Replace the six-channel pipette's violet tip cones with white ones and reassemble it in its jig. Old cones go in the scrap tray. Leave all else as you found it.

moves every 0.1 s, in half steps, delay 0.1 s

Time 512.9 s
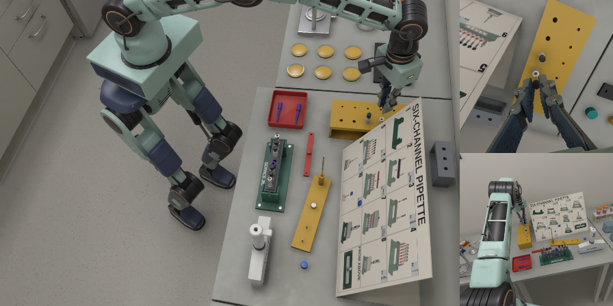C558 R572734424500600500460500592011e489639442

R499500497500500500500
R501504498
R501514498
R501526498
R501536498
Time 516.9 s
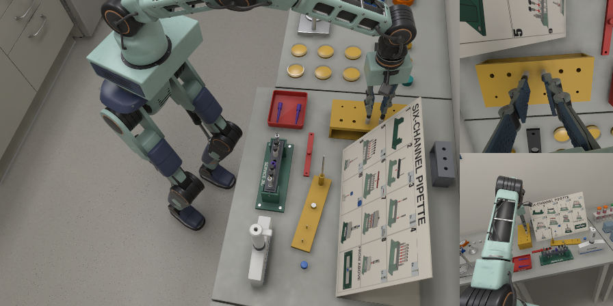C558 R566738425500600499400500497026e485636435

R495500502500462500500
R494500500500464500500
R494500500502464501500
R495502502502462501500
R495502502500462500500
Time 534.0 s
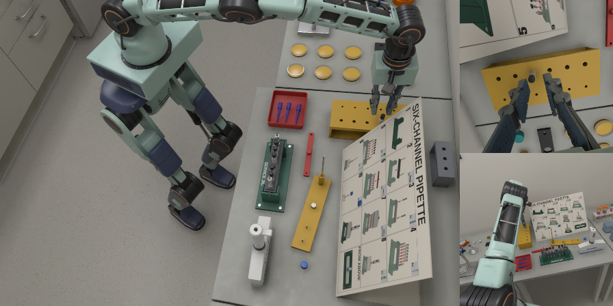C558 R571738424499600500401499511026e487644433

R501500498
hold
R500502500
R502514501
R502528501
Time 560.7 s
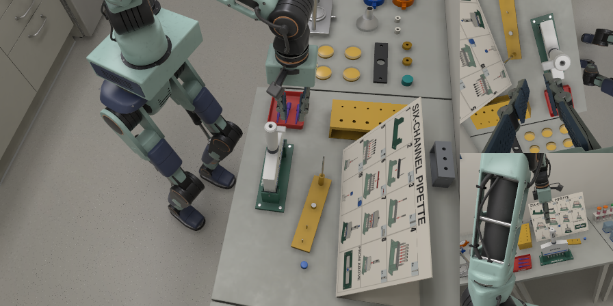C558 R511697395500600501402500520028e432597428

R565578465e560560450
R549588474e552556460
R536586479e542550469
R525568486e529538479
R516546491e518526488
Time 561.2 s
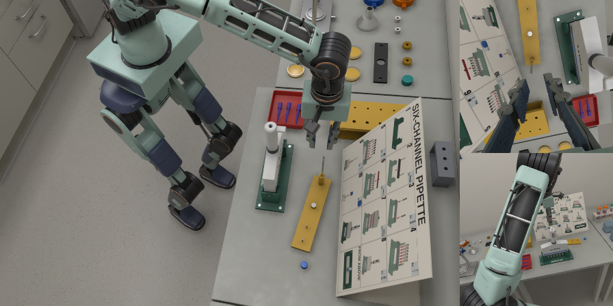C558 R525718387499600501402499520028e449613415

R508522497
hold
hold
hold
R502512501
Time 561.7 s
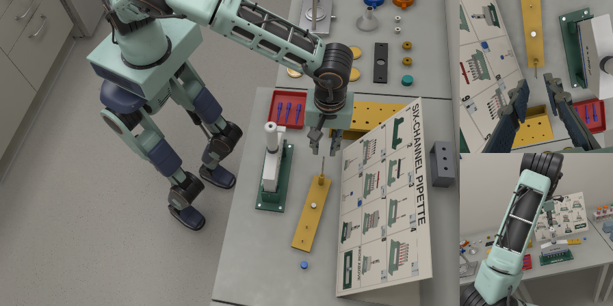C558 R527722386500600500402500520028e451616413

R502524501
R500534500
R500538500
R500534500
R500524500
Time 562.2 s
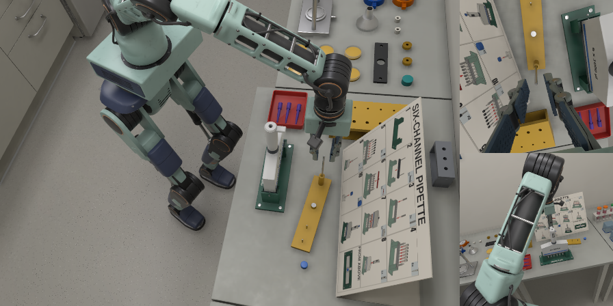C558 R527729386500600500402500520028e453619412

R500514500
hold
hold
R500498500498500499472
hold
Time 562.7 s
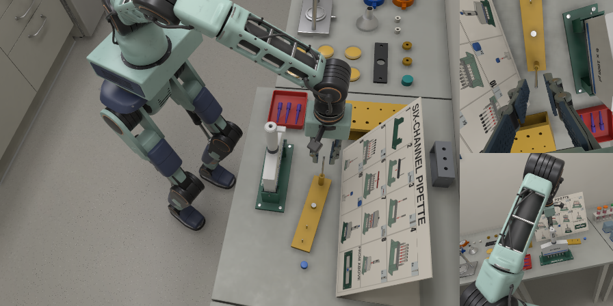C558 R527732386500600500402500520028e454620411

R500500500500500500500
hold
hold
hold
hold
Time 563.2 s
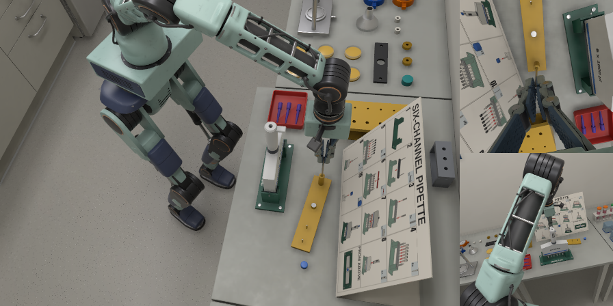C558 R527732386500600500402500520003e454620411

hold
R500482500
R500462500
R500444500e484480507
R500434500
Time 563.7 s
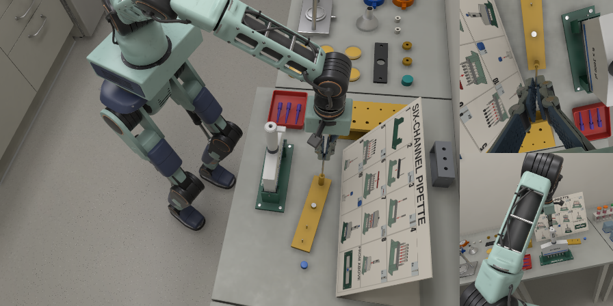C558 R527726386500600500402500520003e453618412

R495424502
R490412503
R483406506
R476400508e467460526
R470398510e462462526
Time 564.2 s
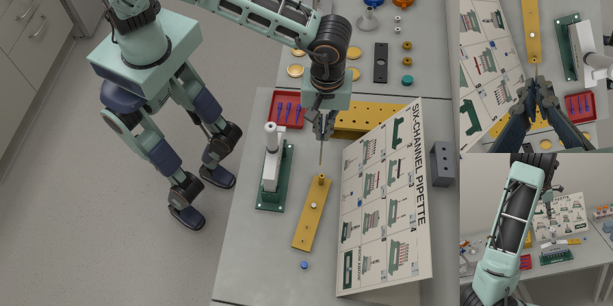C558 R524703387501600500402501520003e446609417

R467398509
R464400510
R461404513
R451410515
R442420518
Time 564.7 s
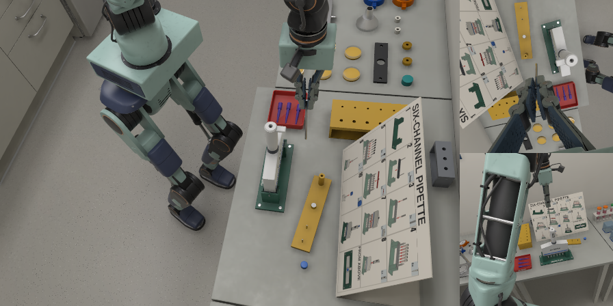C558 R514676390501600499402501520003e436598427

R430446520
R427474521e451468550
R440494517
R460502510
R481504505
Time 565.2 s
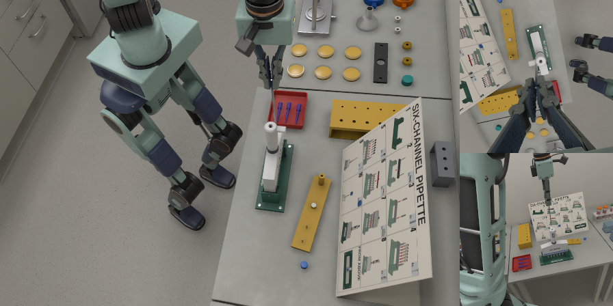C558 R497666395501600499402501520003e423589441

hold
hold
hold
R501514498
R499530497
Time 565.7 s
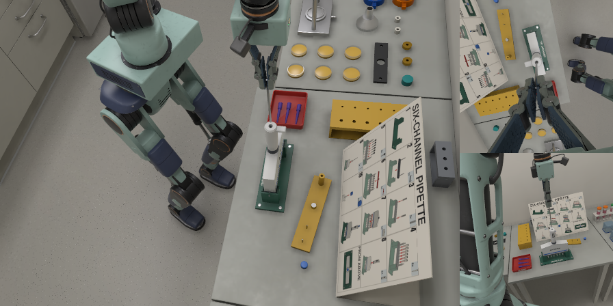C558 R496667395500600500402500520003e422588443

R499548497
R498558499
R500564500
R500566500
R500566500
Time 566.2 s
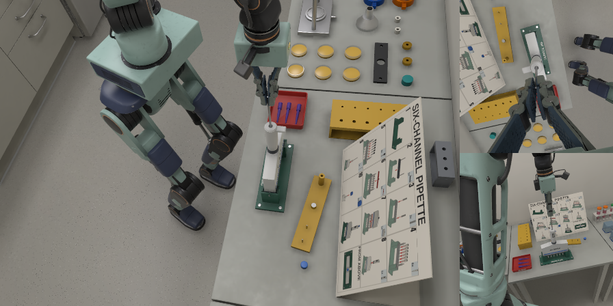C558 R496682395500600500402500520003e423589440

R500566500
R500562500e504512472
R500558500
R500546500
R500532500
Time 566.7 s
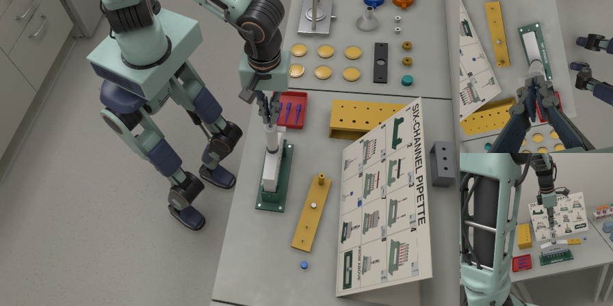C558 R496699395500600500402500520003e425592433

R500516500
hold
hold
R500500500500500500520
hold
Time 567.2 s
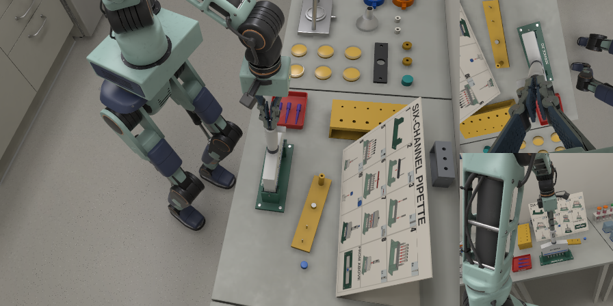C558 R496702395500600500402500520003e426593432

hold
hold
hold
hold
hold
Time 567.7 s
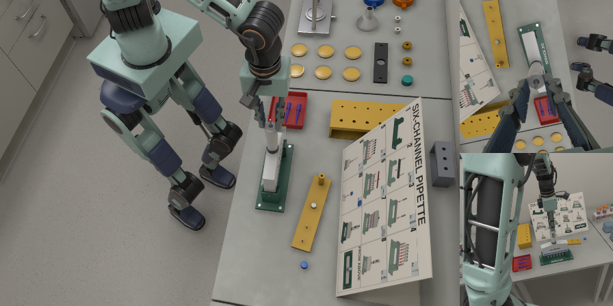C558 R496702395500600500402500520026e426593432

hold
hold
R497494480500500500510
R495490457
R492500433
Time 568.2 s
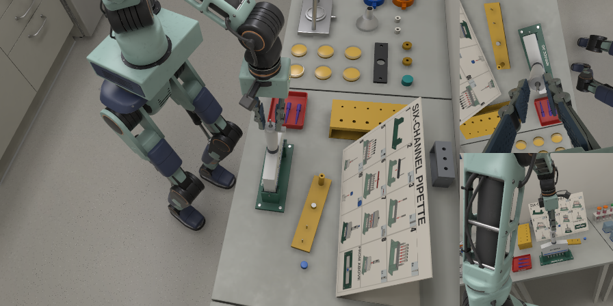C558 R495701392500600500402500520028e426593431

R493516414
R496538404
R501556408e515554427
R508570417
R511578421
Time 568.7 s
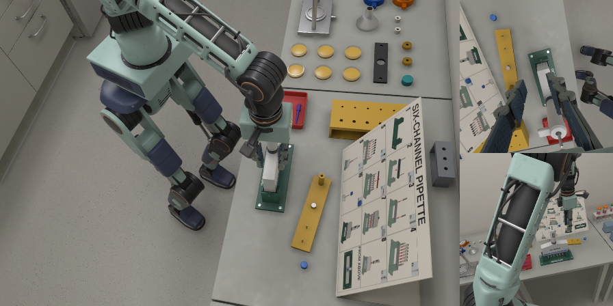C558 R495710369500600501402500520036e428603417

R517582427
R520584431
R525584430
R529582430e535588449
R534580429
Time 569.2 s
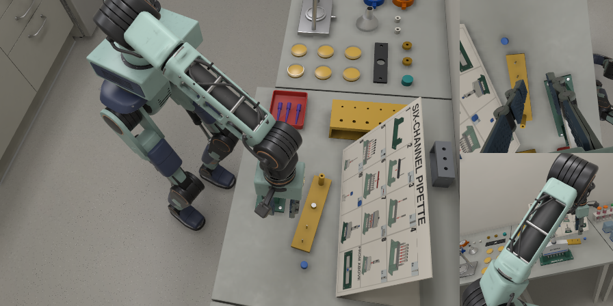C558 R499732349499600501402499520036e437622400

R537580431
R540576436
R539570444
R531554458
R523536473
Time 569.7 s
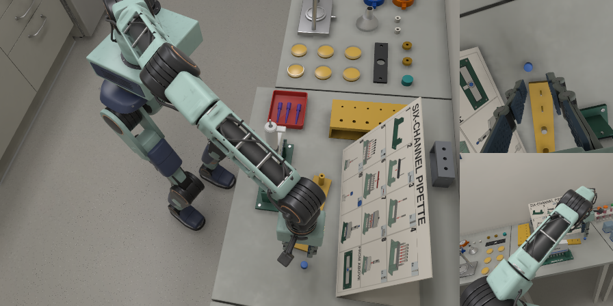C558 R509752333499600501402499520036e450652392

R512516485
hold
hold
hold
R501512498
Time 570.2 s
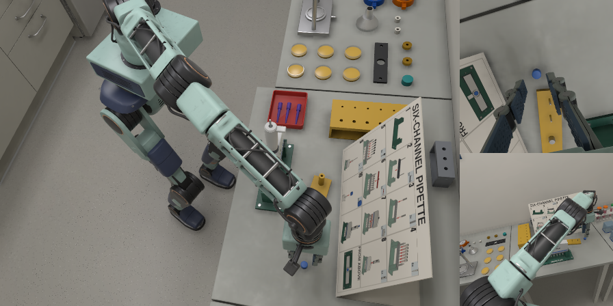C558 R511755330500600500402500520036e454660392

R499526497
R498536499
R497540501
R500534500
R502526501
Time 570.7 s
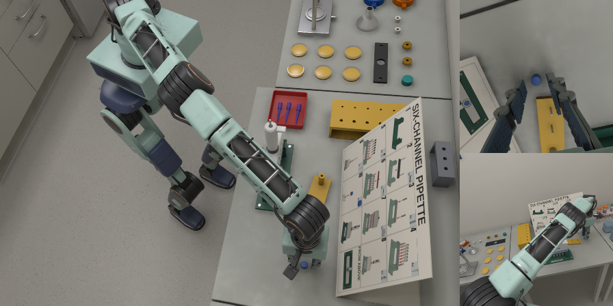C558 R510763330500600500402500520036e454665392

R503514499
hold
hold
R498500499500500500473
hold
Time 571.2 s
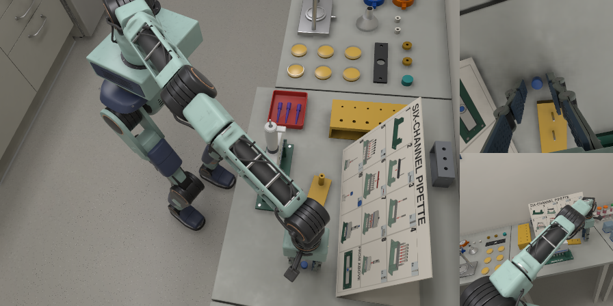C558 R510766330500600500402500520036e455668392

R500500500
hold
hold
hold
hold
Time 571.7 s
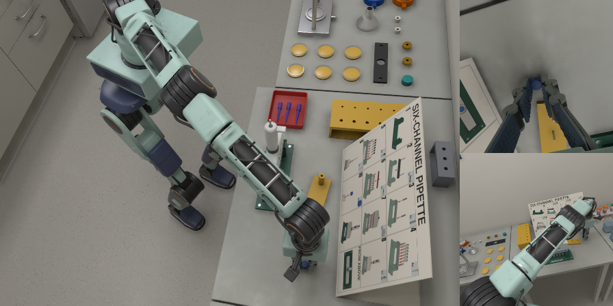C558 R510766330500600500402500520017e455668392

hold
R499480502
R498456506
R495430519
R493418536e467406502
R489410551
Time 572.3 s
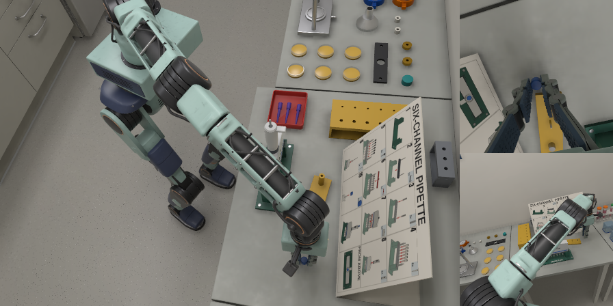C558 R510758331500600499402500520017e453658392

R484410563
R483412571
R484416575
R484420575
R484420575e465422542
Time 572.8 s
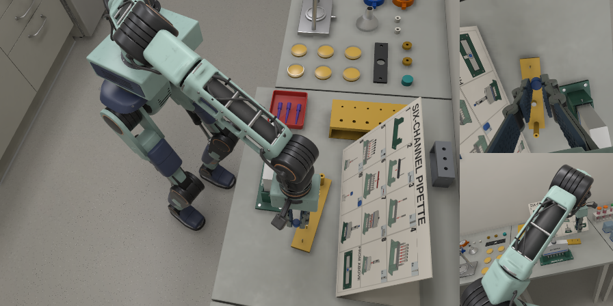C558 R506734348500600499402501520017e442628399

R484422575
R484422575
R486420576
R485420578
R483422577
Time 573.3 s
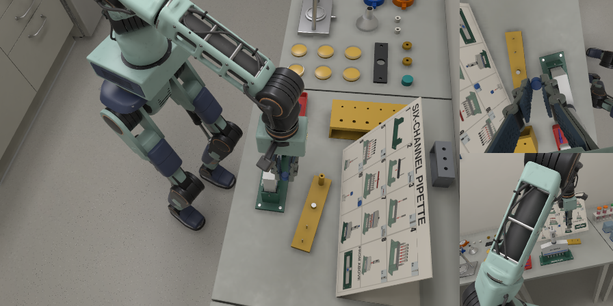C558 R501712369501600499402501520017e433607413

R482424579e469448563
R485432578
R486442576
R490460560
R493478540
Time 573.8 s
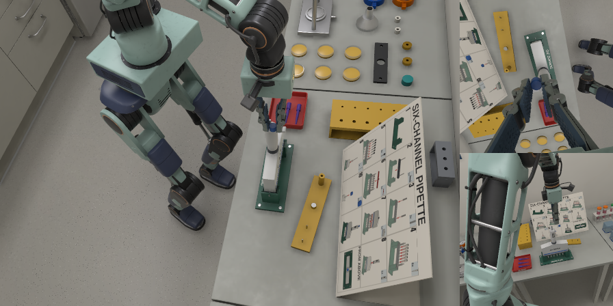C558 R497693390500600499402501520017e425593432

R497490520
hold
hold
hold
hold
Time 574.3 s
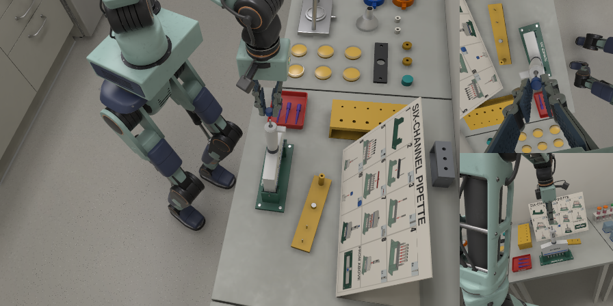C558 R495690395500600500402500520017e424590437

R501510498
R501518498
R501524498
R500524500
R500522500
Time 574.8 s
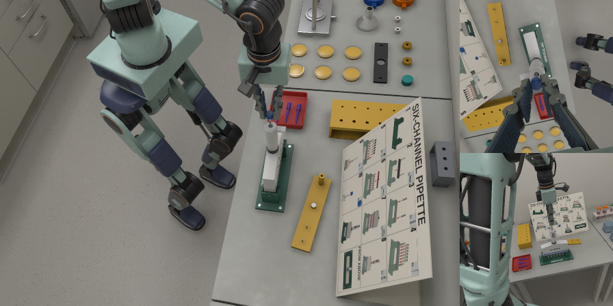C558 R496693395500600500402500520017e424591436

R500518500
R500510500
hold
hold
R500506500
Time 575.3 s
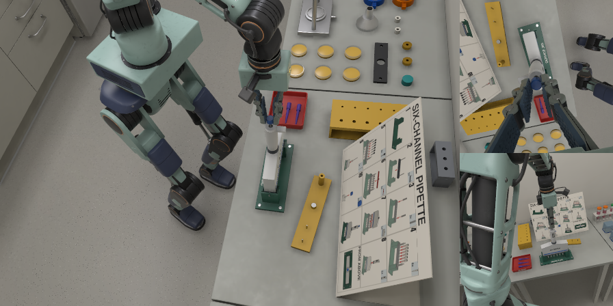C558 R496697395500600500402500520017e425592434

R500512500
R500514500
R500520500
hold
hold
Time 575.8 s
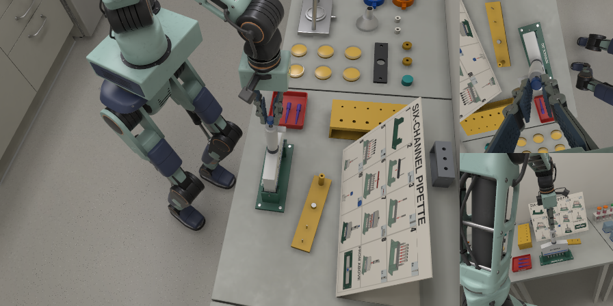C558 R496698395500600499402501520017e425592434

R500514500
R500508500
R500504500
R500498500
hold
hold
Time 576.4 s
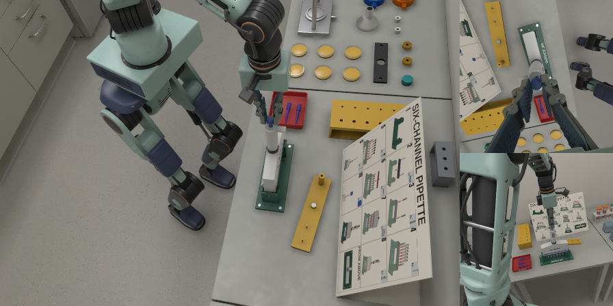C558 R496698395500600500402500520017e425592434

R500498500500500500519
hold
hold
hold
hold
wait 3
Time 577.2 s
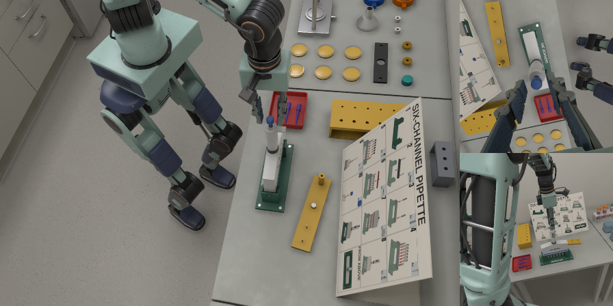C558 R496697395500600500402500520036e425592434

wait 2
R500482500
R500462500
R500438500e486490518
R500420500500500500540e486490520
R498414499500500500540
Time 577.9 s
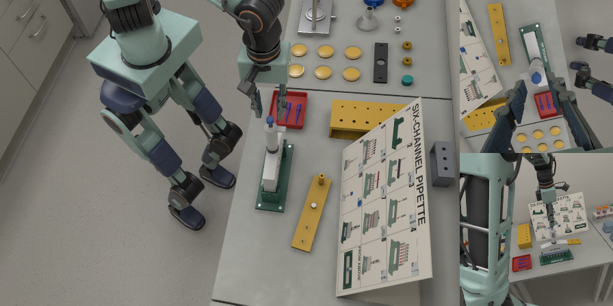C558 R496690395500600500402500520036e424590437

R500418500500500500540
R500438500502500501540
R500458500502500501530
R501480498
hold
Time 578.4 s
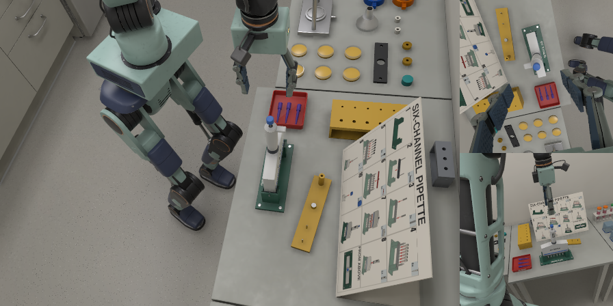C558 R495671395500600500402500520088e422588442

R500502500
hold
hold
hold
hold
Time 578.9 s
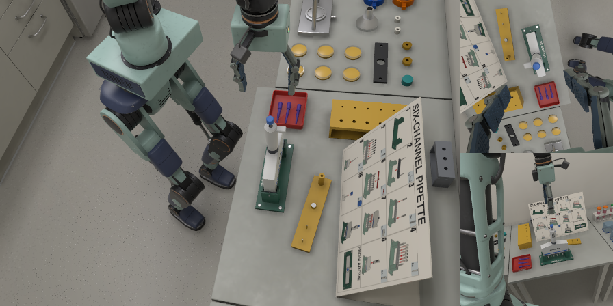C558 R496670395500600500402500520090e422588442

hold
hold
hold
hold
hold
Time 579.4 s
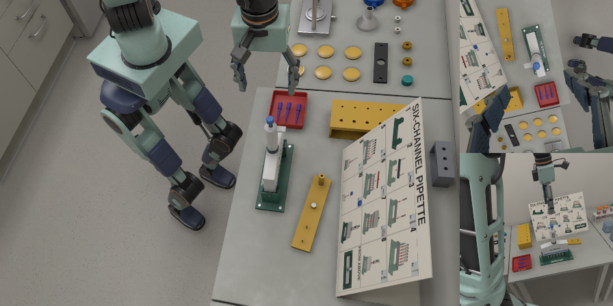C558 R496670395500600500402500520090e422588442

done
